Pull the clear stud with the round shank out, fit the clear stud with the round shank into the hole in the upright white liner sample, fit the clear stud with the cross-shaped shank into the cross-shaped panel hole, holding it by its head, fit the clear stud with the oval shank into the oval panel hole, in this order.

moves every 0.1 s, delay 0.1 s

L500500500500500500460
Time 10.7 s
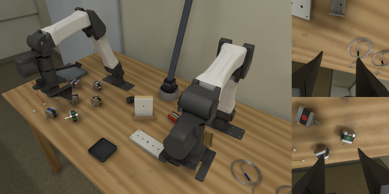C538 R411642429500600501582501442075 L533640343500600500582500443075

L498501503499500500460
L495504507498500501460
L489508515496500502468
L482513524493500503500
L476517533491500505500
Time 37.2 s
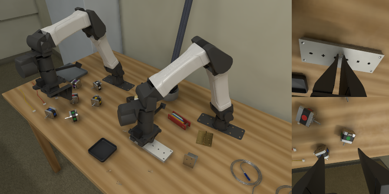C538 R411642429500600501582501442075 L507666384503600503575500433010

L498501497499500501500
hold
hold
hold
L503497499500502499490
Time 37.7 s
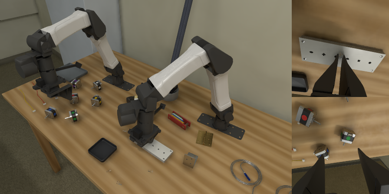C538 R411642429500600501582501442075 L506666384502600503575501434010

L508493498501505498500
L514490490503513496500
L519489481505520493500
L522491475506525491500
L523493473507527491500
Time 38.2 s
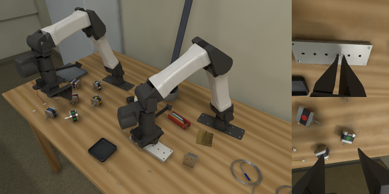C538 R411642429500600501582501442075 L512663379510599506561499421009

L524497470508527491500
L524500469508527491500
L524504469507528491500
L524507469507528492500
L523511470507527492500
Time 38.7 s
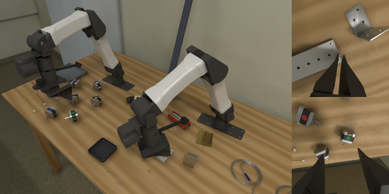C538 R411642429500600501582501442075 L523662365528595509521503402009

L521513472507525492500
L516513479505519494500
L510512487503512496500
L505510494
L502508498500502499510
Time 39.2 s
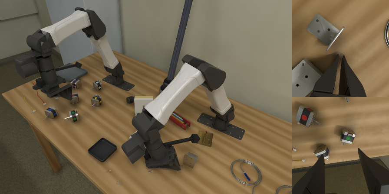C538 R411642429500600501582501442075 L530668355540591506491511401009

L500505500500501500509
hold
hold
hold
L499501502
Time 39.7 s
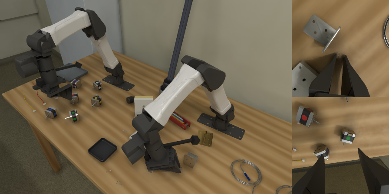C538 R411642429500600501582501442075 L531668354541591505489510401018

L499498502
L499494502
L499492501
L499494501
hold
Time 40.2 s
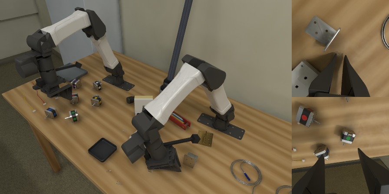C538 R411642429500600501582501442075 L531666354541591505489510401018

hold
hold
L499496502500494502500
L498493503499489503500
L497490504497482504500
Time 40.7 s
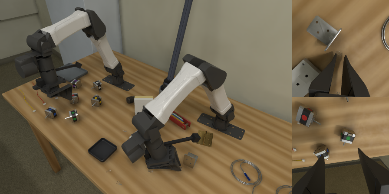C538 R411642429500600501582501442075 L530665355539592507496510401018

L496488504495477505500
L496488505495474506500
L496490505495473507500
L497493505495473507500
L497495504494473506500
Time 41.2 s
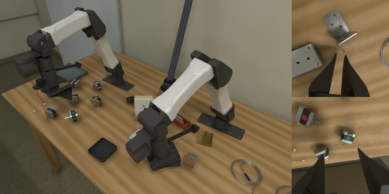C538 R411642429500600501582501442075 L529660357525596513535504406018

L496498504495473506500
L496500504495473506500
L496504504495473506500
L496506504495474506500
L497507503496478505500
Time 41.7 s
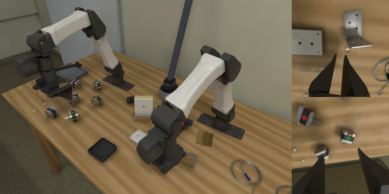C538 R411642429500600501582501442075 L527661359511599513568502427018

L498506502497484504500
L499504501499491502500
L500501501500496501500
hold
hold
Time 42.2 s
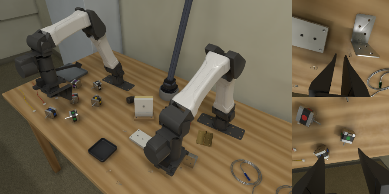C538 R411642429500600501582501442075 L526663360504599512581503441018

L500503500
L501507500
L502509499
L503509498
L504506497
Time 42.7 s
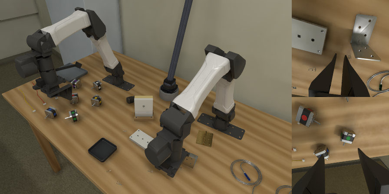C538 R411642429500600501582501442075 L527665359505599511581503441018

L506502496500500501500
L507501495
L507500495
L507499495
L506498495
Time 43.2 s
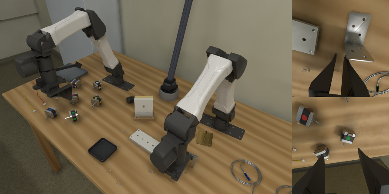C538 R411642429500600501582501442075 L530666357504599511581504442018

L504495497
L502492498
L501493499
hold
hold
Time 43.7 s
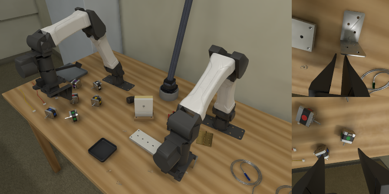C538 R411642429500600501582501442075 L531664356504599512581504442018

hold
L500498500500506501500
L499497500501512502500
L500497500503520503500
L500497500504525503500
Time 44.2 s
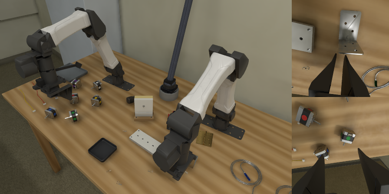C538 R411642429500600501582501442075 L531663356503599512575506434018

L500498500504528503500
L500499499504529504500
L500500499505529504500
L500500499505530504500
L501500499504530504500
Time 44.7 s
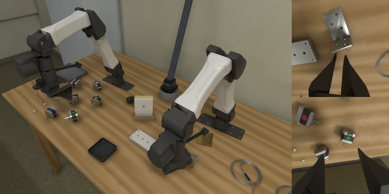C538 R411642429500600501582501442075 L531662356505598518533515407018

L501501499504529504500
L500502500505529504500
L500502500505529504500
L501503500504529504500
L501505499504529503500
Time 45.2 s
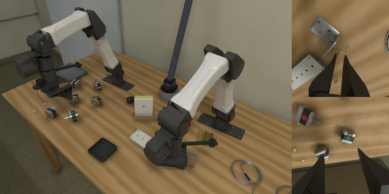C538 R411642429500600501582501442075 L532663355508597521485522404018

L501505499505530503500
L501505499504529503500
L502505499503524503500
L502504499503518502500
L500503500502510501500
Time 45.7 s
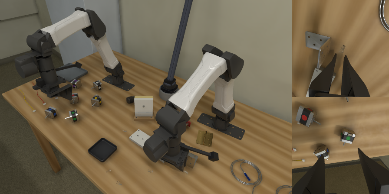C538 R411642429500600501582501442075 L532666355513596523447526420018

L500501500
L501500500500501500500
hold
L500501500
L501502499
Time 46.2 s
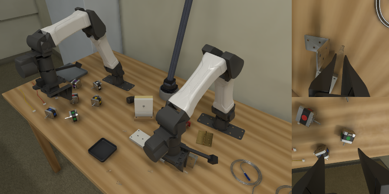C538 R411642429500600501582501442075 L532666355513596523444527422018

L502503499
L502505499
L502507499
L501507499
L501506499500501499500
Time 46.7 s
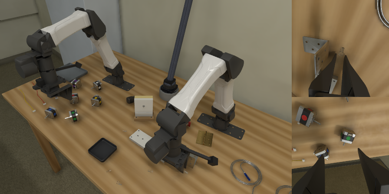C538 R411642429500600501582501442075 L533668355513596523444527422018

hold
hold
L500501500500500500500
hold
L501501499500500500482
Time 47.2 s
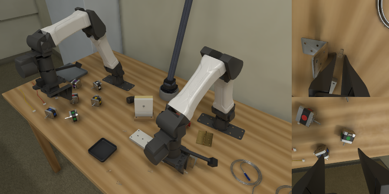C538 R411642429500600501582501442075 L533669355514596523444527422018

hold
hold
L500501500
L500500500
L498497502500500501500
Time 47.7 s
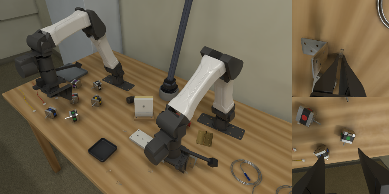C538 R411642429500600501582501442075 L533669355514596523444527422009

L494494505501500502500
L485489512502500505500
L476487519504499508500
L465487527505499512500
L458488533507499515500
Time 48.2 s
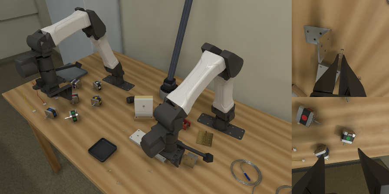C538 R411642429500600501582501442075 L525665361504596528441525423009

L453490537507499516500
L452492539507499517500
L451494539507499517500
L451496539508499517500
L451499538508499517500
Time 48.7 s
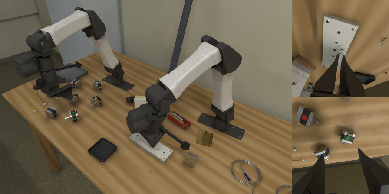C538 R411642429500600501582501442075 L503661379478590539436517425009

L452502538507499517500
L454504536507500516500
L459506534506500514500
L469509525505500511500
L481512516503500507500
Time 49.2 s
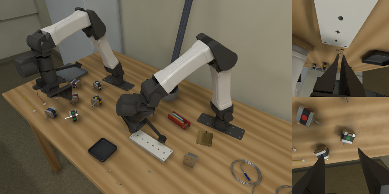C538 R411642429500600501582501442075 L483663395458577548433510426009

L492513506502499504500
L498511501
hold
hold
L500501500
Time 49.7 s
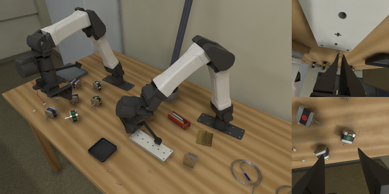C538 R411642429500600501582501442075 L481667396455575549433508426009

hold
L500501500500500500509
L501502499
L502503498500501500500
L503504498
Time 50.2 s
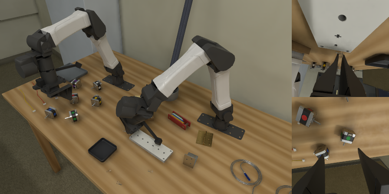C538 R411642429500600501582501442075 L482668396455575549433508426009

L503503498500500499500
L505503497499499498500
L506502496499499497500
L508501495
L509500495
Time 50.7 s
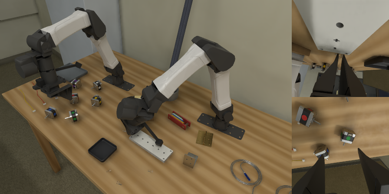C538 R411642429500600501582501442075 L482668395455575549433509426010

L510499495
L511499496499499497500
L512500496499499497509
L512501496
hold
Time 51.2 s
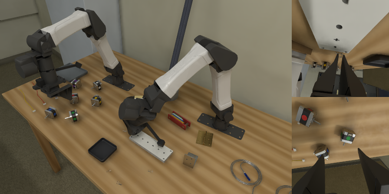C538 R411642429500600501582501442075 L484667394455574549433508426010

hold
hold
hold
hold
L505499501499498496490
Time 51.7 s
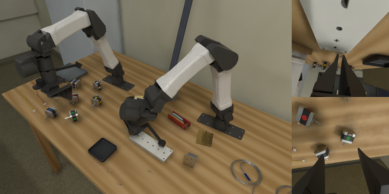C538 R411642429500600501582501442075 L485667394455574549433508426010

L504494502499496496500
L505487500497491494500
L508482497496485492500
L513484493494479489500
L518488491494476487500
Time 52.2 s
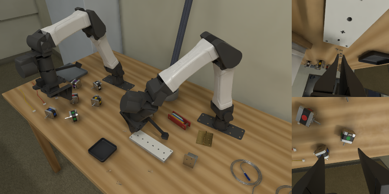C538 R411642429500600501582501442075 L487661393454581537449510415009

L520494490493475486500
L521500491493475486500
L519508492494477487500
L517512493495479488500
L512512496497486492500
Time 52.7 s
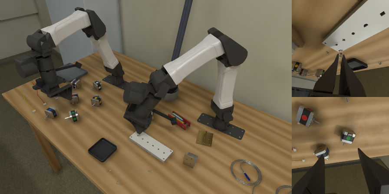C538 R411642429500600501582501442075 L495661389462591513483507402009

L507509498498493495500
L503506500
hold
hold
hold
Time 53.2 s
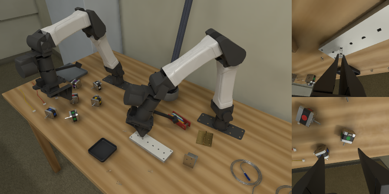C538 R411642429500600501582501442075 L497664388466594508492505400009

L501502500500499499500
L501504500500498498500
L501504500
L501504500
L501504501500500499500
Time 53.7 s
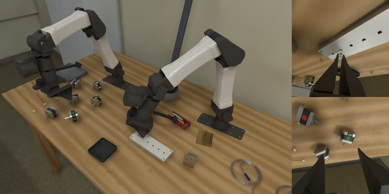C538 R411642429500600501582501442075 L497666388468594507494505400009

L501504501
L501503500
L501502500
hold
hold
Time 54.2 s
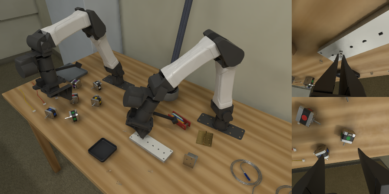C538 R411642429500600501582501442075 L497666388468594507494505400009

L501504500500500500508
L501507500
L501509501500500499500
L502509501
L502507500
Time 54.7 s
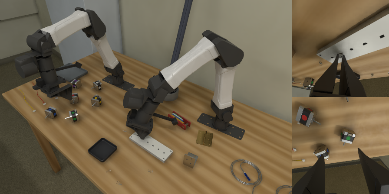C538 R411642429500600501582501442075 L497669388468594507494505400010

hold
hold
R506502498501502499460 L502505501500500499510
R514505494501505498460 L502504500500500499509
R526511490503511496460 L503498501502499499500
